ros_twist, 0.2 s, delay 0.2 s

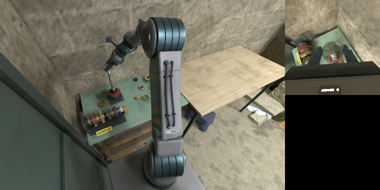R 649 55 307, 28 65 -70, 92 -39 0, 59. Camera -6 117 748, 60 -28 -75, -42 -91 0

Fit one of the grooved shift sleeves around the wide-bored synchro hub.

twist: {linear: {x: -0.002, y: -0.003, z: -0.142}, angular: {x: 0.01, y: 0.02, z: 0.00}}
gripper: {position: 0.049}
